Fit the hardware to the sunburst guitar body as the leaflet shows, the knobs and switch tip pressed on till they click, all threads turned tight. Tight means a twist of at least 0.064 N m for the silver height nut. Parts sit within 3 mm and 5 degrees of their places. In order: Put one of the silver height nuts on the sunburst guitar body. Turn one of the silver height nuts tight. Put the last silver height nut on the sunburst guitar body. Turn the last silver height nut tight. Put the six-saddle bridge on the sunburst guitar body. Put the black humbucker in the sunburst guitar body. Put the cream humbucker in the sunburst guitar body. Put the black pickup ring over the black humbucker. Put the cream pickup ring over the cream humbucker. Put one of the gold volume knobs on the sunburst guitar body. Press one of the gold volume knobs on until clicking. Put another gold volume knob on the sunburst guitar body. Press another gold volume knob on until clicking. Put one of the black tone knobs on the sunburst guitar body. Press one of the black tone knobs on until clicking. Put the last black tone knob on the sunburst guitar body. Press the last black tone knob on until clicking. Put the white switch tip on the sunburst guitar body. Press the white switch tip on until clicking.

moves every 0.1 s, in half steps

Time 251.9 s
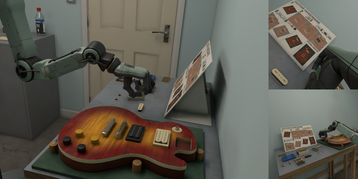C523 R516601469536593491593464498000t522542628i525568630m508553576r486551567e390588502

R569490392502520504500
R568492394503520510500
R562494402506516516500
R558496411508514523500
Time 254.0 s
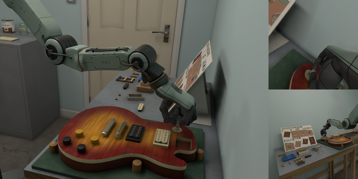C523 R541606426504600498597496475000t522542628i525568630m508553576r486551567e434557473

R499504502
hold
hold
Rt501511495i502488493m500500501r500500501
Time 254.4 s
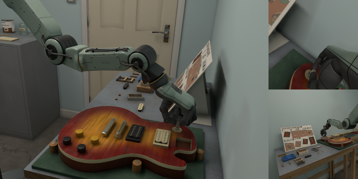C523 R541607426504600498597496475000t522542628i525568630m508553576r486551567e434558473

Rt502518491i504482489
R500504500t503520490i505480487
R500508500t503521490m500500499
R500508500t503521489
R500510500r500501499
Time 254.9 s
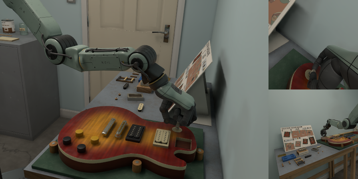C523 R541607426504600498597495475000t522542628i525568630m508553576r486551568e434557473

R500514500i505479486
R500516500
R500518500
R500518500
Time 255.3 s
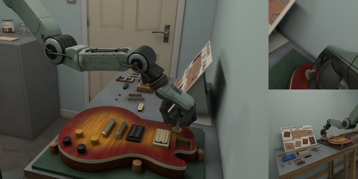C523 R541607426505600498597495475000t523542628i525568630m508553576r486552567e434557473

R500518500
hold
hold
R500522500
R500524500
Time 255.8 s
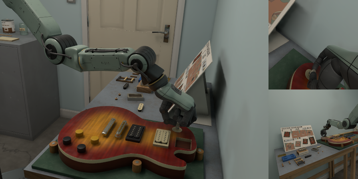C523 R541607426505600498597495475000t523542628i525568630m508553576r486552567e434557473

R500526500
R500528500
R500530500i505480488m500501500
R500532500
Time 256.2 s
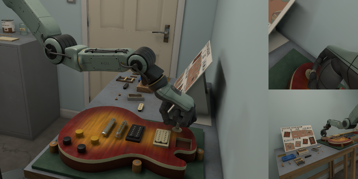C523 R541608425505600498597495475000t523542627i525568630m508554576r486552567e434557472

R500532500
hold
hold
R500514500t502518492i503483491
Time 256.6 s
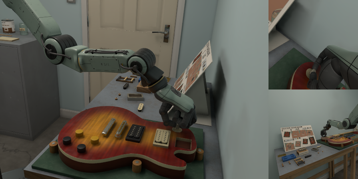C523 R541609425505600498597495475000t522542627i525568630m508554576r486552567e434557473

R500508500t501512495i502488494
R500506500t501504498i501496498
Rt500500499i499500500
Rt500499500i500501500
Rt500499500i500501500
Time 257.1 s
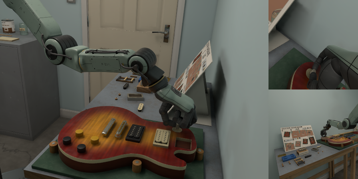C523 R541609426504600498597495475002t522541627i524568630m508554576r486552567e434558473

Rt500499500i500501500
Rt500497500i500503500
Rt500494501i499507500m500499504r500498503
Rt500494502i499508500m500498508r500497507
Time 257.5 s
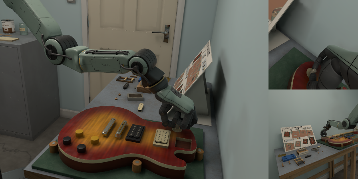C523 R541610425504600498597496475006t522538627i524572630m508554577r486552568e434558473

Rt500497501i499505500m500498509r500497508
R500496500t500501501i500501501m500499508r500498508
R500488500502500501500t500502500m500500506r500499506
R502480501502500504500r500500504
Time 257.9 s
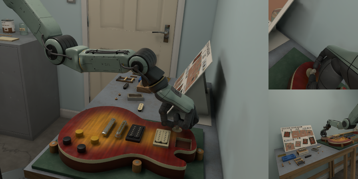C523 R541609426503600499597496475010t522536629i524577631m508552587r486548577e434557472

R503478500501500506500
R503482500501500506500
R502490501502500504500m500500501
hold
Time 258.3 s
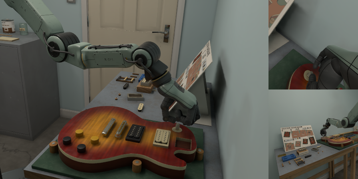C523 R541605426500600500597500475009t522536629i524576631m508552589r486548579e436554471

R500500500
Rt500501500i500498500
Rt500504500i500495500
Ri500495500
Ri501494500
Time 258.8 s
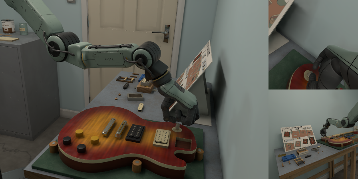C523 R541605426500600500597500475005t522538629i524573631m508552590r486548579e437554471

Rt500502500i501494500
Ri501494500
Rt500503500i501494500
Rt500504500i501495500
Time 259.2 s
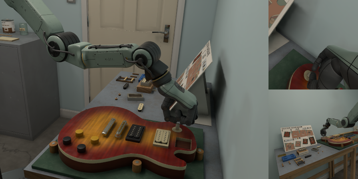C523 R541605426500600500597500475000t522541629i525566631m508552590r486548579e437554471

Rt500504500
Rt500504500
Rt500504500
R500504500t500505500
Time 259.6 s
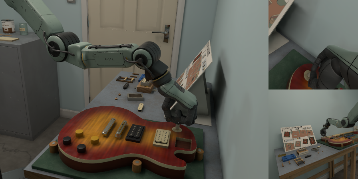C523 R541605426500600500597500475000t522546629i526563631m508552590r486548579e437554471

R500508500t500500499i500499499
R500512500t500502498i500498498m500500498r500500499
R500516500t500503498i500497498m500500497r500500497
R497520500t501506497i501495497m500500496r500500496
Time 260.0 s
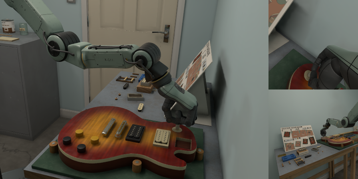C523 R542606425500600500597500475000t522547628i526562630m508552588r486549578e437554471

R497522500t501507497i501493497m500500496
R497524500m500500496r500500497
Rm500500496r500500497
Rm500500496r500500497
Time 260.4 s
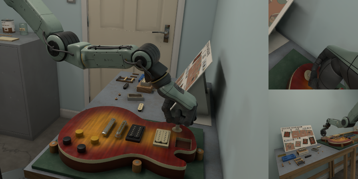C523 R541606425501600500597499475000t522547627i526561629m508552583r486549574e437554471

Rm500500496r500501497
R499520502t501508498m500500496r500501497
R499508502m500500496r500501497
R499496502i501493497m500501497r500501497
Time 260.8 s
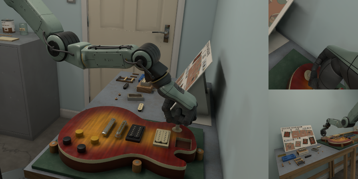C523 R541606426500600500597500475000t522547628i526561629m508552578r486550570e437554471

R497486500498500499500
R497476500496500495500i501493497m500501499
R492460504493500485500t500499502i499502502m500500502r500500502
R485448507491500479500t497485507i496520508m500499508r500499506
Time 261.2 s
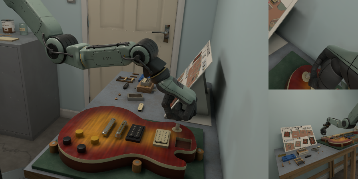C523 R541600426505600497597494475000t522547629i525561631m508553577r486550569e434558473

R477442511489500475500t496475509i494533509m500499507r500498510
R471440514487500474500t498473508i495530507m500500510r500498508
R462438519487500476500t500481504m500500507r500499506
R447434526491500481500
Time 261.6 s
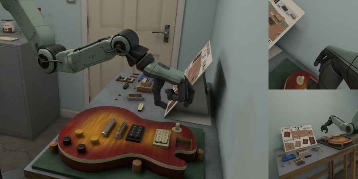C523 R535587428524596487593473476034t519520638i520594640m508552588r486548579e422569479

R436438531495500487500
R431454535497500493500
R432468533
R441478527500498500500
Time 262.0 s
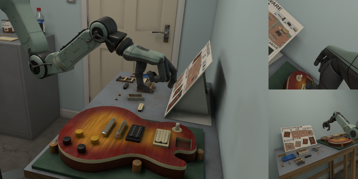C523 R521576436531594484591466477038t519517639i520595640m508552589r486548580e412577485

R456482520
R474488513
R485492507
hold
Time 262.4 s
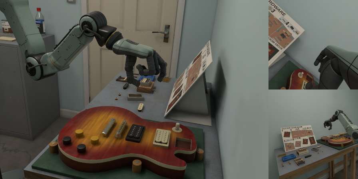C523 R515573439531594484591466478038t519517639i520595640m508552589r486548580e408579486

hold
hold
hold
R499500502
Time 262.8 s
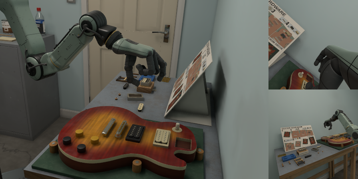C523 R514573439531594484591466478038t519517639i520595640m508552589r486548580e408579486

hold
hold
hold
hold
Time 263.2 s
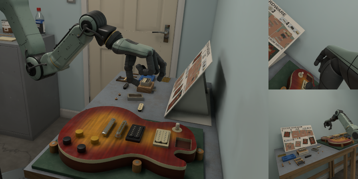C523 R514573439531594484591466478038t519517639i520595640m508552590r486548580e408579486

done
